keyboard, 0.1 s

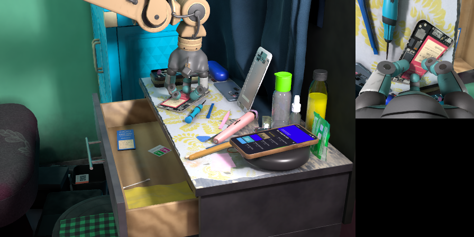R 10 449 1134, -8 100 5, -83 -10 55, 29, tips 0 -23 119, 23 13 120, -23 13 120. Camera 1224, -1 42 91, 100 3 0

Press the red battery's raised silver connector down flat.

> z13
